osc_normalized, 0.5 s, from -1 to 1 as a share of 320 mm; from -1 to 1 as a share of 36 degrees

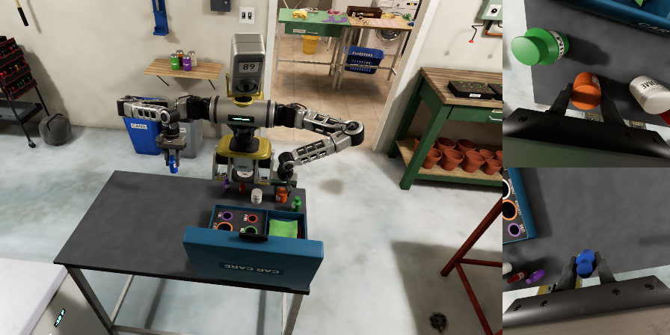R 316 -265 193, 26 0 -97, 2 -100 0, 33. L 283 214 45, -10 0 -99, 0 -100 0, 50. Base. Camera 1285 140 1040, -76 -5 -65, -10 99 4

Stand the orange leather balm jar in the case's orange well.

[0.000, 0.000, 0.000, 0.000, 0.000, 0.000, 0.47, 0.009, -0.004, 0.116, 0.000, 0.000, 0.000, 0.17, 0.000, 0.000, 0.000]
